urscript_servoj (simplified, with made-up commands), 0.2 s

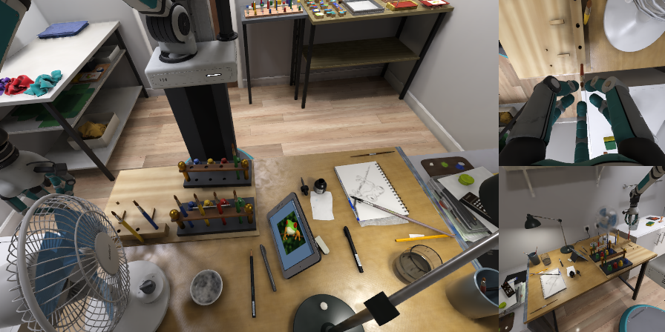R joints 22 40 81 0 59 38, 638 -235 225, 0 0 -100, 50 -87 0, 27, tips 0 -21 147, 20 -7 146, 13 17 147, -13 17 146, -20 -7 146. Torso joints 698. Base. Camera 964 244 668, -65 -2 -76, 6 100 -7
servoj([0.3880, 0.6948, 1.4160, 0.0031, 1.0303, 0.6606])
rq_move(212)
set_thumb([0.000, -0.021, 0.147])
set_index([0.020, -0.007, 0.146])
set_middle([0.013, 0.017, 0.147])
set_ring([-0.013, 0.017, 0.146])
set_little([-0.020, -0.007, 0.146])
set_torso([0.698])
set_base([0.000, 0.000, 0.0000])

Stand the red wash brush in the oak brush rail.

servoj([0.3870, 0.7033, 1.4206, 0.0031, 1.0174, 0.6615])
set_thumb([0.000, -0.021, 0.146])
set_index([0.021, -0.007, 0.146])
set_middle([0.013, 0.018, 0.147])
set_ring([-0.012, 0.017, 0.146])
set_base([0.000, 0.000, -0.0004])
